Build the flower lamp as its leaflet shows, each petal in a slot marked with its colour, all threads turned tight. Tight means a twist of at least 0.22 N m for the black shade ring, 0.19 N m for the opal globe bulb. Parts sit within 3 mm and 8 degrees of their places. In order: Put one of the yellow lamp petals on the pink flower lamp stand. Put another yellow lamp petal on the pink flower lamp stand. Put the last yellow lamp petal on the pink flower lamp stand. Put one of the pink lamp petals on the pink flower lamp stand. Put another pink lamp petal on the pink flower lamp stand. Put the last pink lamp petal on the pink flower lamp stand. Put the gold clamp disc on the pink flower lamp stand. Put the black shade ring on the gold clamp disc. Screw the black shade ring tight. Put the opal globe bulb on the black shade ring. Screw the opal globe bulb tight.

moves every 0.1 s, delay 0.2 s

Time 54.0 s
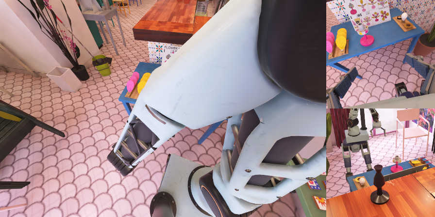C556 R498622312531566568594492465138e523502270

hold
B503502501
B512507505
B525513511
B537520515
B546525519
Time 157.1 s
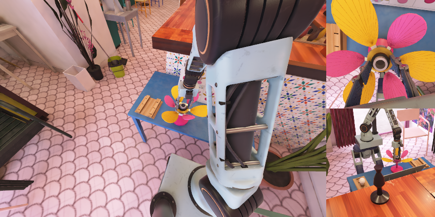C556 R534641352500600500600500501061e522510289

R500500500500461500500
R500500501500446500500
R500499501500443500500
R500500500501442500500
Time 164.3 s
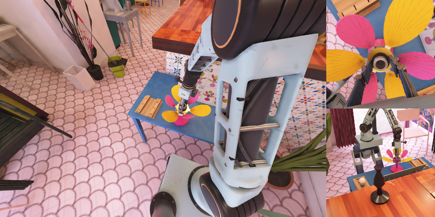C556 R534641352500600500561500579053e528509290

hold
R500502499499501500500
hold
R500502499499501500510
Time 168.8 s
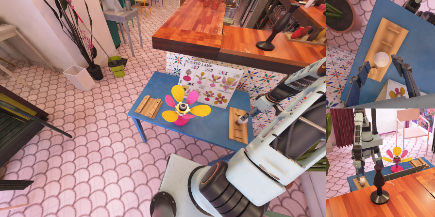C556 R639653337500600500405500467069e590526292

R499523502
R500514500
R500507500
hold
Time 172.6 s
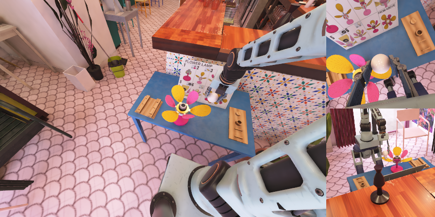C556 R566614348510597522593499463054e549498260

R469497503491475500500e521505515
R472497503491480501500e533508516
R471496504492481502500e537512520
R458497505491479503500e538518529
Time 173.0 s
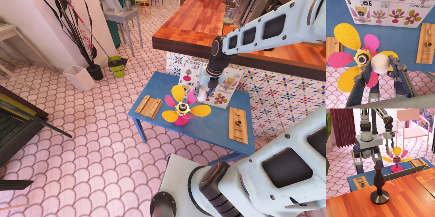C556 R554613349505599511600495500054e554499265

R455503505492482503500e536523537
R466516504496491502500e529523534
R480524503e520519526
R491522501e511513516
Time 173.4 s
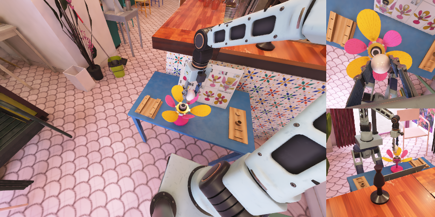C556 R537614351501600500596500527054e569507277

R498514500500500501500e504506507
R500506499e501502502
hold
hold
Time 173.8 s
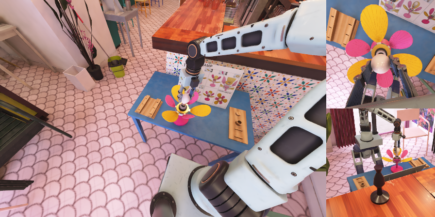C556 R533622352499600499596501528054e575512285

hold
R501501501
R501503501501500499500
R500505501
R500505501
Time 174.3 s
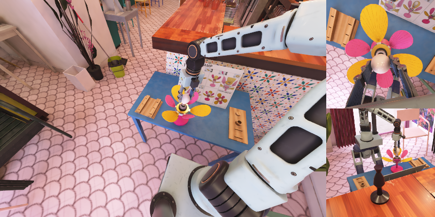C556 R534622352499600500596501528054e575512285

R500506500
R500506500
R500505500
R500505500
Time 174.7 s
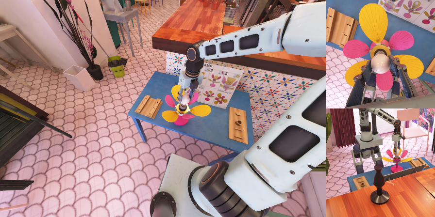C556 R534625352500600500596500528054e574513286

R500506500
R500506500
R500505500
R500500500500500500504
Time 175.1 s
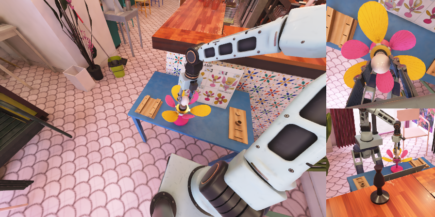C556 R533627352500600500596500528054e575514288

hold
hold
hold
hold
hold
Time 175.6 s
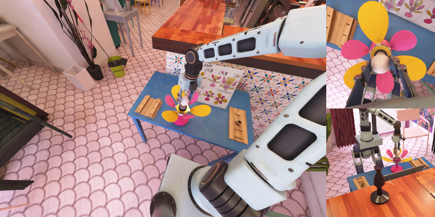C556 R534627352500600500596500528054e575514288

R501500500
hold
R501500500500501500500
R501501500500515500500
R501501500500534500500
R500501500500545500500
R500501500500547500500
R500501500500548500500
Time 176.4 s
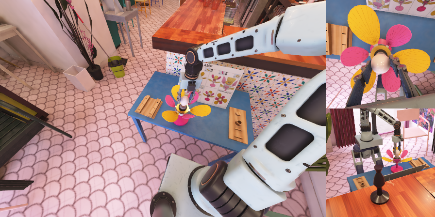C556 R534627352500600500600500495054e572512287

R500501500500547500500
R500501500500547500500
R500501500500547500500
R499501500500548500500
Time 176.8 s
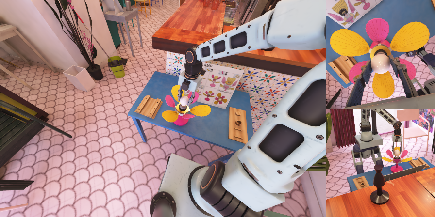C556 R534627352501600500572500431054e564509286

R499501500500546501500
R499501500500547501500
R499501500499547500500
R499501500499546500500
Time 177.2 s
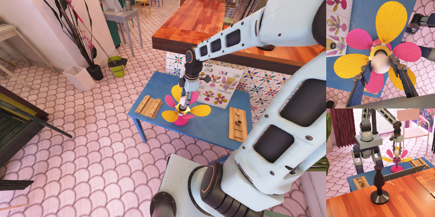C556 R534627352500600500509500400054e558507285

R499501500500548500500
R499501501500548500500
R500501501499547501500
R500501501500547501500
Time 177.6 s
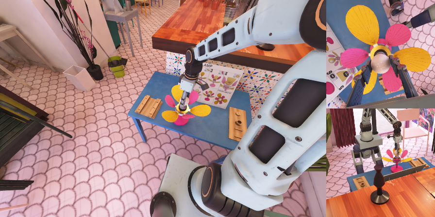C556 R534627352501600500442500419054e553505284

R500501501500547500500
R500501501499547500500
R500500500500547500500
R500500500500547500500
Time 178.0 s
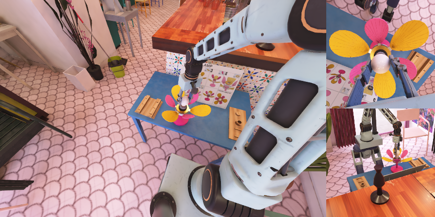C556 R534627352500600500403500477054e548505283

R500500500500548500500
R501500500500547500500
R501500500500546500500
R501500500500547500500
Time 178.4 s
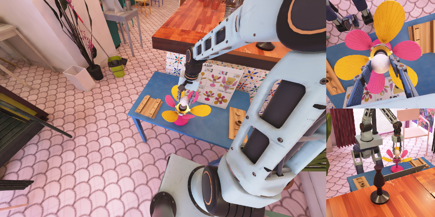C556 R534627352500600500411501546054e545504283

R501500500500548500500
R501500500500548500500
R501500500500548500500
R501500500500547500500
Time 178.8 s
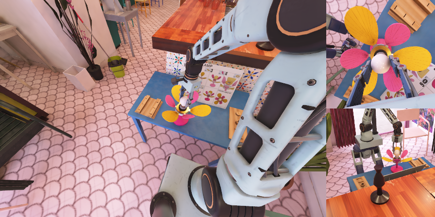C556 R534628352500600500462500593054e542504283

R501500500500547500500
R501500500500547500500
R501501499500548500500
R501501499500548500500
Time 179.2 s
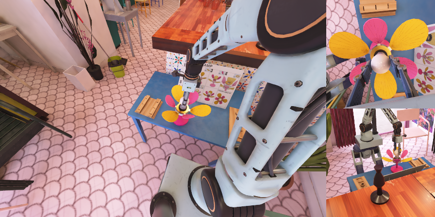C556 R534628352500600500532500595054e539504282

R501501499499548500500
R500501499499547500500
R500501499499548500500
R500501499499543501500
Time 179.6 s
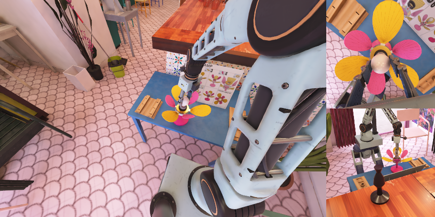C556 R534628352500600500586500550054e536504282

R500501499500527501500
hold
hold
R500500499
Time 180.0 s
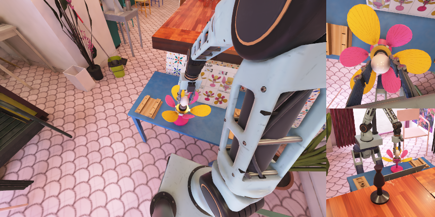C556 R534628352500600501600500502054e531504282

R500500499499500500510e492501501
R500500499499500500509
hold
hold
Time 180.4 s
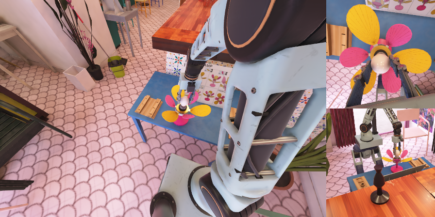C556 R534628352500600500600500501056e528505282

R500500501500496500500
R499500500500476500500
R500500500500454500500
R500500500501443500500
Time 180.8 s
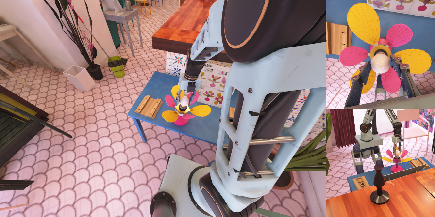C556 R534628352500600500600500508063e528505282

R500500500501441501500
R500500499500442500500
R500500500500441500500
R500500500500443500500
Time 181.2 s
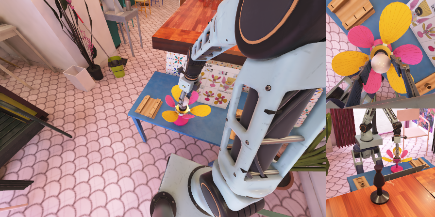C556 R534628352500600500551500586063e533504282

R500500500500443500500
R500500500500442500500
R500500500500441500500
R500500500500442500500
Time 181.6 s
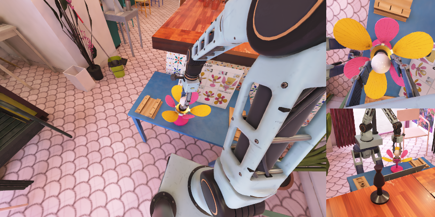C556 R534628352500600500479500598063e536504282

R500500500500443500500
R500500500501441500500
R500500500501441500500
R500500499500443500500
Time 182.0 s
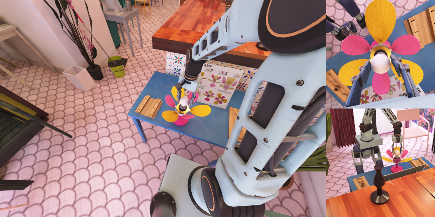C556 R534628352500600500411501546063e539504283

R500500500500442500500
R500500500500442500500
R500500500500442500500
R500500500500441500500
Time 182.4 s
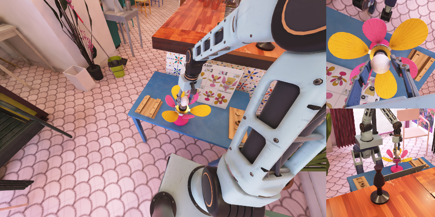C556 R534628352500600500407500462063e543504283

R500500500501442500500
R500500500501443500500
R500500500500443499500
R500500500500442499500
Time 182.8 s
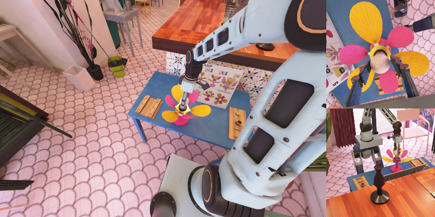C556 R534628352500600500480500402063e548505283

R500500500500441500500
R500500499500442500500
R500500500500441500500
R500500500501442500500
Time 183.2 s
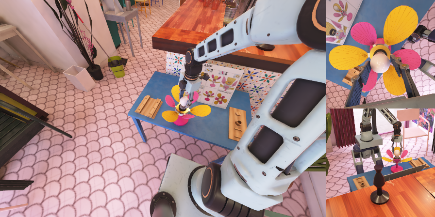C556 R534628352500600500554500416063e552505284

R501500500501443500500
R500500499500442500500
R500500500500445500500e522508504
R500500501500466500500
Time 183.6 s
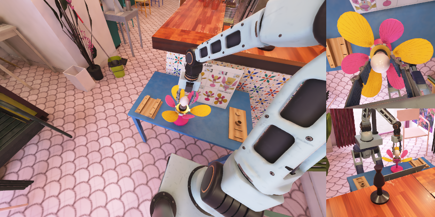C556 R534628351500600501599500486063e558506284

R501500500500488500500
hold
hold
R500500500500501500484
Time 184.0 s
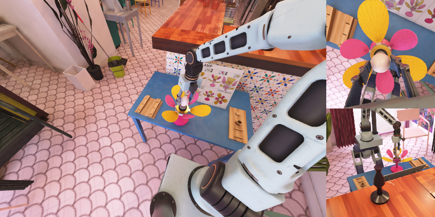C556 R534628351500600500596500528063e564508285

hold
hold
hold
R499500500500504500500
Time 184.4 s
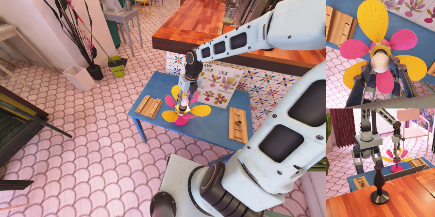C556 R534628352500600500596500528054e563508285

R499500500500524500500
R499501500500546501504
R499501500500556501500
R499501500499558501500
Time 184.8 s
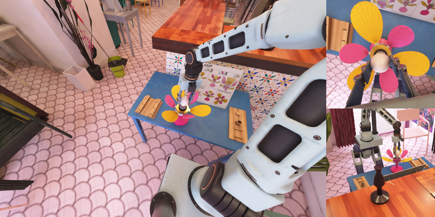C556 R534628352500600501600500504054e562508285

R499501500499557501500
R500501500500559501500
R500501501500558500500
R500501501500558500500
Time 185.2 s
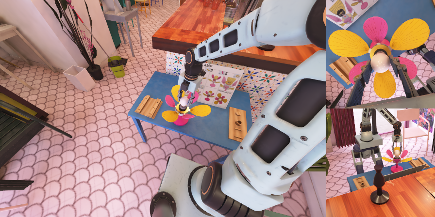C556 R533628352500600500567500426054e555506284

R500501501500557500500
R500501501500558500500
R501501501500560500500
R501501500499558500500
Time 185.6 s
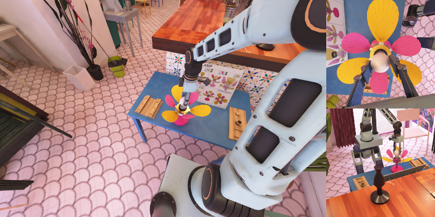C556 R533628352500600500487500401054e550505284

R501501500499558500500
R501501500499559500500
R501501500500559501500
R501501500500557501500
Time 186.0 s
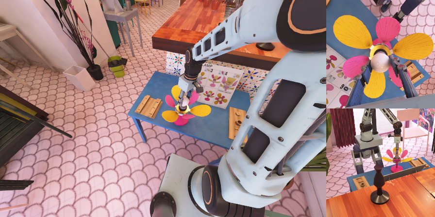C556 R534628352501600500410501457054e544505284

R501502500499558501500
R501502500499559501500
R501502499500558501500
R501502499500558501500
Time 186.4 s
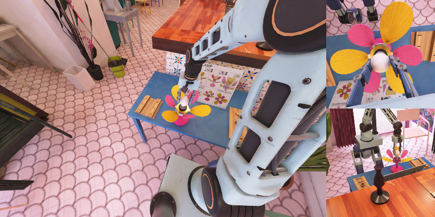C556 R534628352501600499405501531054e541505284

R500502499500559501500
R500502499500558500500
R500502499500558500500
R500502499500559500500
